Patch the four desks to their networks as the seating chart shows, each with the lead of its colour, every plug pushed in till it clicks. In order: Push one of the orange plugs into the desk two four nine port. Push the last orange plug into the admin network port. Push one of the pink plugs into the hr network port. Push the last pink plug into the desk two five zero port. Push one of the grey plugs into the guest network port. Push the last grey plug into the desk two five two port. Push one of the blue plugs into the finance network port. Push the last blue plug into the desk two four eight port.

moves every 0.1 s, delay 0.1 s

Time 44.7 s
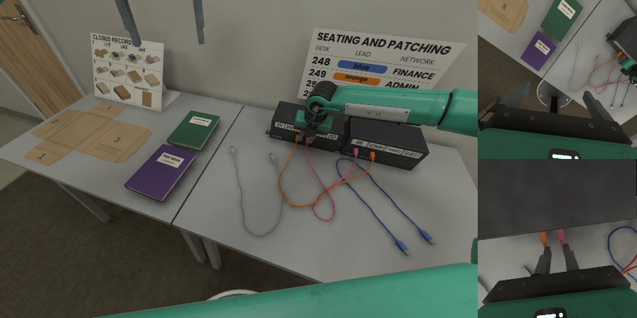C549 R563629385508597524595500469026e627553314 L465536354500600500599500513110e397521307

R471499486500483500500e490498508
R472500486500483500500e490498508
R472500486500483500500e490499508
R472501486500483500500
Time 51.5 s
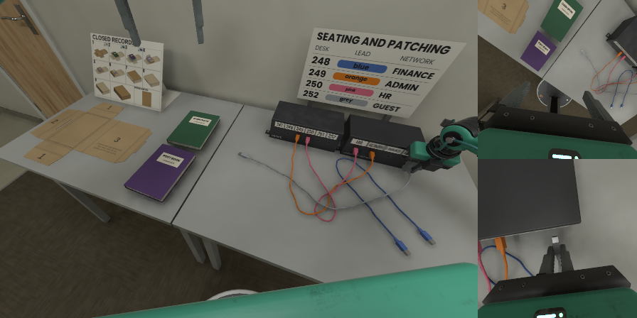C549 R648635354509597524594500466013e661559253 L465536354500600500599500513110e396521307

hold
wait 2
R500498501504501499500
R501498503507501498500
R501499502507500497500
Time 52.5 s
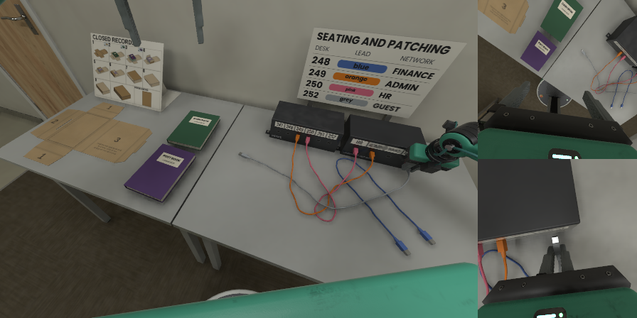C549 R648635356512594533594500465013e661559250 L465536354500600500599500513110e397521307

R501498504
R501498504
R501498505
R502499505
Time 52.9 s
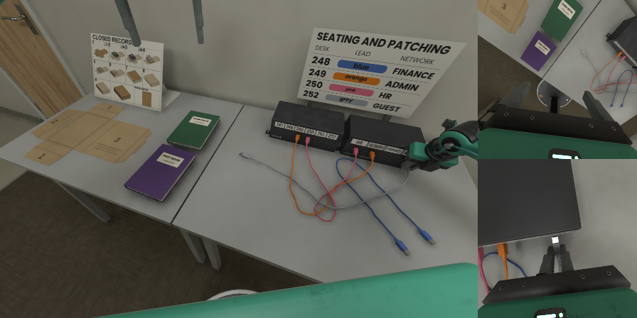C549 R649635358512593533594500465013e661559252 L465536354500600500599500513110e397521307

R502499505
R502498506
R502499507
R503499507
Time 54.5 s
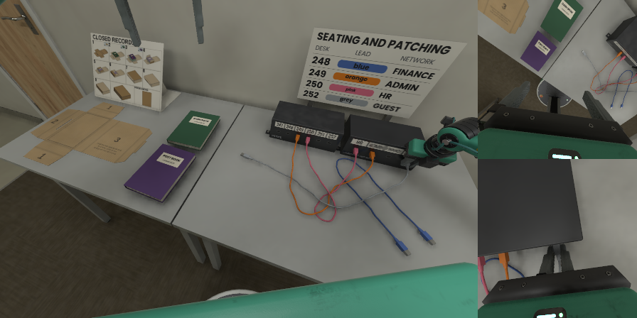C549 R650635361513593533594500465013e660559254 L465536354500600500599500513110e397521307

hold
R499498499
R499496498
R497488494
R494480489
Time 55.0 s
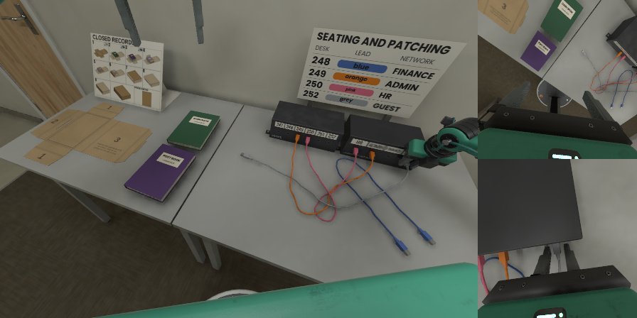C549 R650635360513594533594500465027e661559253 L465536354500600500599500513110e396521307

R483478480501503500500
R472482474500508500500
R462489483499520500500
R457496497499533500500
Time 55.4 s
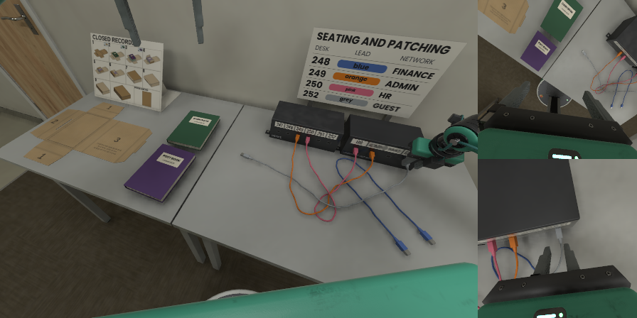C549 R642627352515593532590500457027e661558249 L465536354500600500599500513110e396521307

R458500506499541500500
R462500506499543501500
R465500504499543501500
R465499503499543501500e482497553 Le502500501
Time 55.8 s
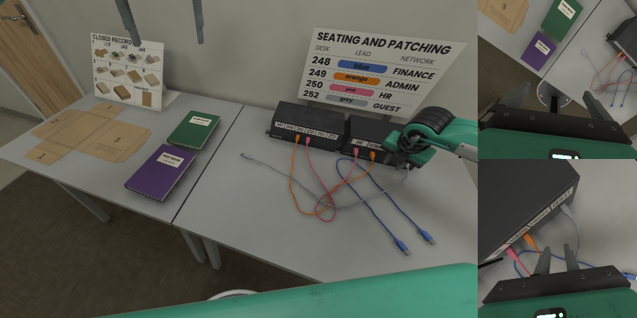C549 R627627354528594520558500419027e658558264 L465536354500600499599500513110e397521307

R464499503500543501500e480496551
R463498504500543501500
R463499503500542501500
R463499504500543501500
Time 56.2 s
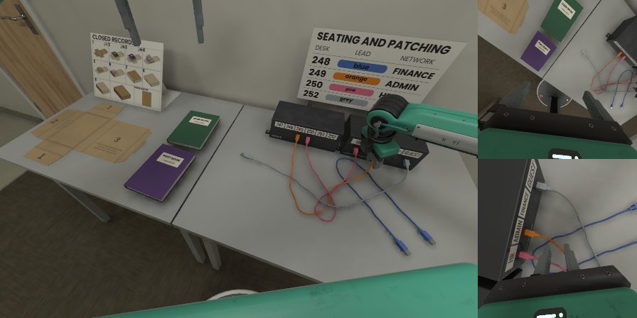C549 R610627356533594497492500400027e648558289 L465536354500600500599500513110e397521307

R462499504500543501500
R461500504500543501500
R460499505501543500500e479502528
R460499505501543500500e479501526
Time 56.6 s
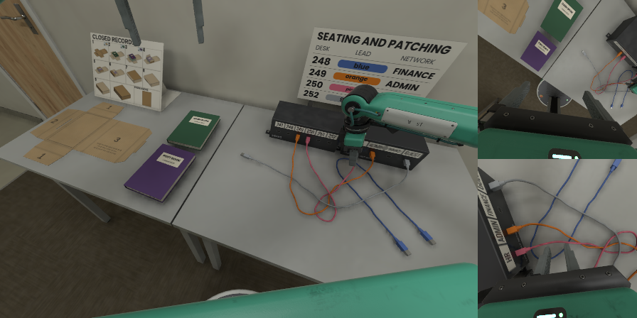C549 R596627358526595481441499419027e642559299 L465536354500600500599500513110e397521307

R460499505501543500500
R460499506501543501500
R460499507502543501500
R459499507501543500500
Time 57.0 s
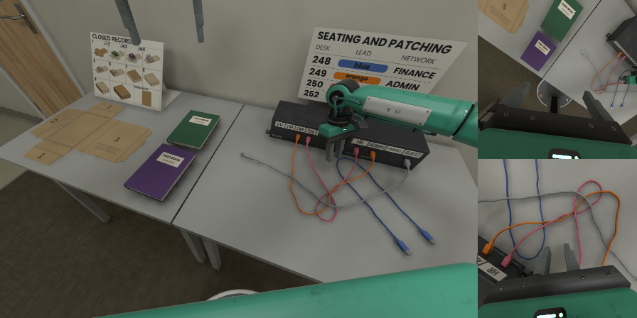C549 R580627361510595470405500469027e635560307 L465535354500600500599500513110e397521307

R460499507501542500500
R460500508501542500500
R460499509501543500500e489502510
R460499509501544499500e490499509
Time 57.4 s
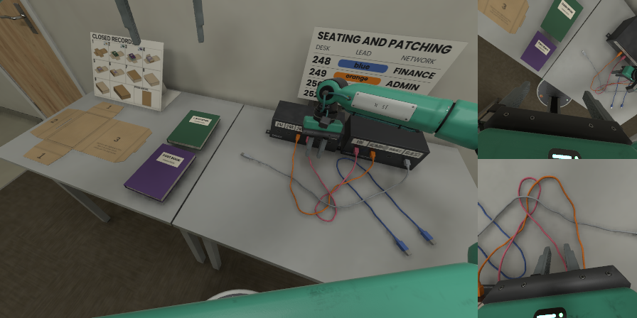C549 R563627364491595472404500529027e630562312 L465535354500600500599500513110e397521307

R460499509501543499500
R460499509501543500500
R461498510501543500500
R462499510501543499500
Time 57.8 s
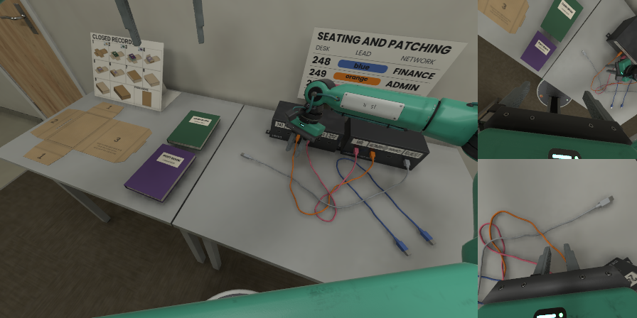C549 R546628369478596483440500580027e626563315 L465536354500600500599500513110e397521307

R462499510500543499500
R461499510500542499500
R457500512500539499500e473496519
R454502512500534499500e464497523
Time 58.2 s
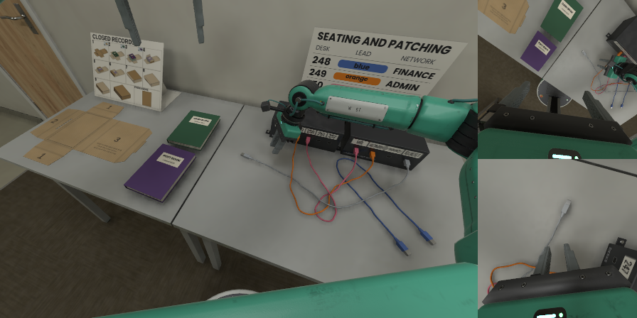C549 R530628374474596499498500600027e620563320 L465536354500600500599500513110e397521307

R460506510500522500500e466501520
R470510506501509500500
R484512503
R494509500500501500500
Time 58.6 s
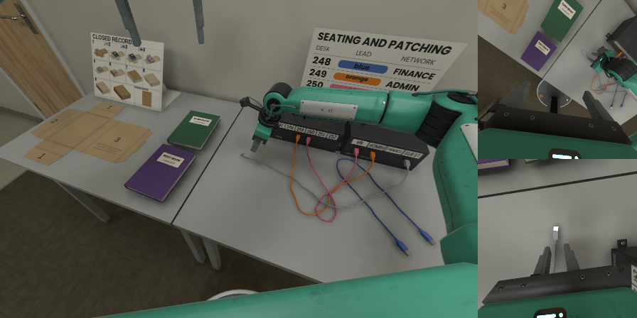C549 R514631378476597508531500595027e607562328 L465536354500600500599500513110e397521307

R499505499
R500502499
hold
hold
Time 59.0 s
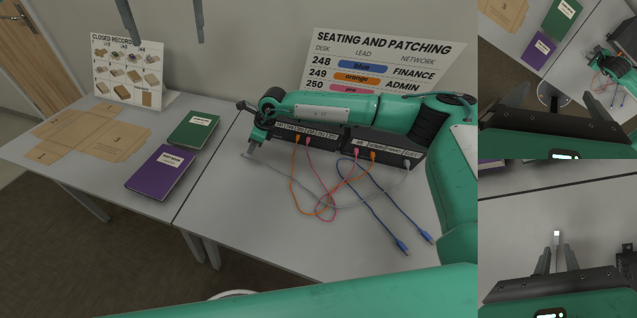C549 R513634379476597508532500595027e605564329 L465536354500600500599500513110e397521307

hold
R498509499
R496519499500501501500
R495524500
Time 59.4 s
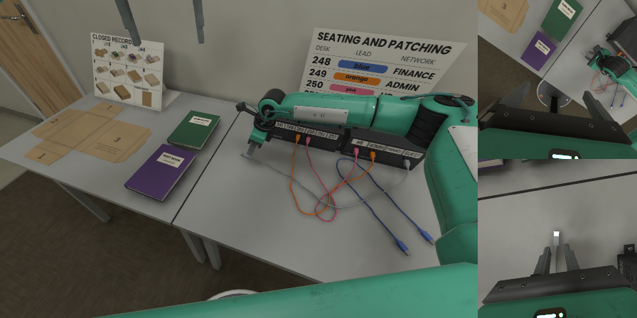C549 R512637379476597508532500595027e605564329 L465536354500600500599500513110e397521307

R495521501501501500500
R496514500
R497508499
R499503499500500500500
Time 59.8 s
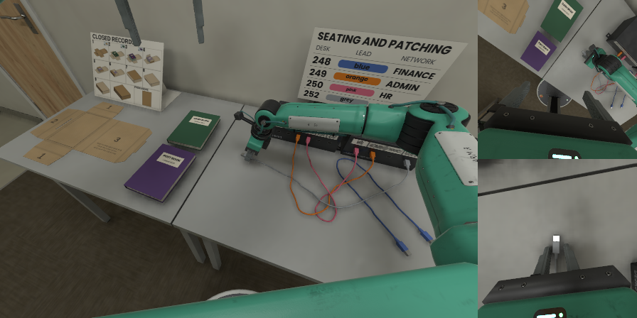C549 R510645379475597509533500594027e602570329 L465536354500600500599500513110e397521307

hold
hold
R500501499500500500473
hold
hold
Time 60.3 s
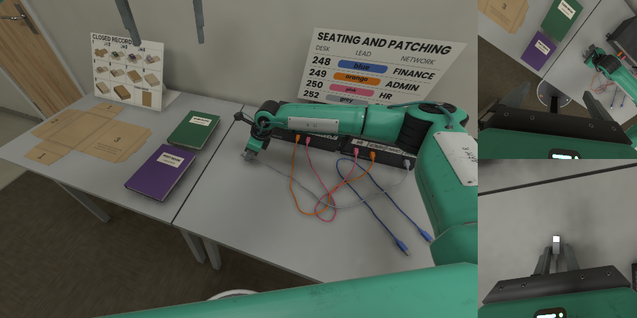C549 R510645379475597509533500594024e602570330 L465536354500600500599500513110e397521307

hold
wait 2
R500490499
R501478498500498500500
R505466498500489500500
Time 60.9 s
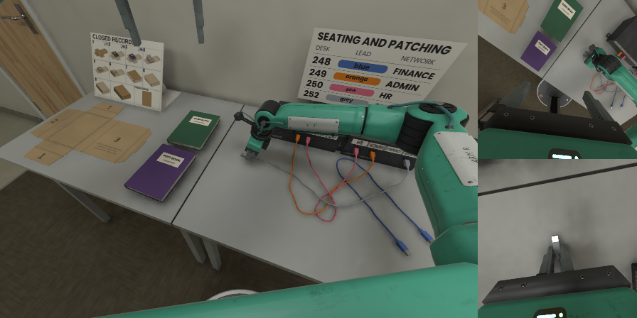C549 R511642379475597509533500594013e603568329 L465536354500600500599500513110e397521307

R512464495500478500500
R517472494500468500500
R519485493500462500500
R520494493500460500500e504500498
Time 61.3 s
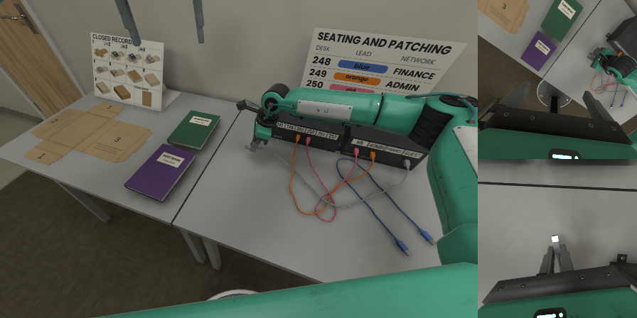C549 R515631378474596502505500600013e607564328 L465536354500600500599500513110e397521307

R520497493500459500500e502499499
R521499493500459500500
R521500493500459500500
R522500493501459500500
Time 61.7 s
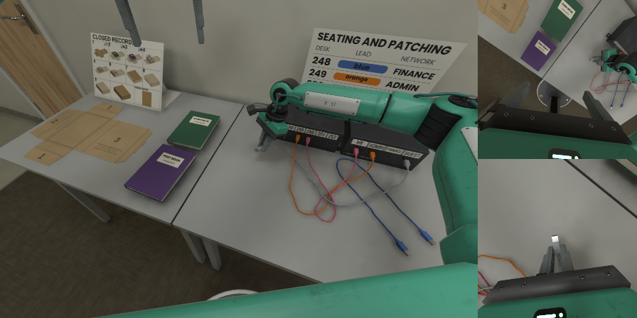C549 R523630375477596486448500586013e609564327 L465536354500600500599500513110e397521307

R522500494501459499500
R522500494500460499500
R522499494500459500500
R523499495500459500500
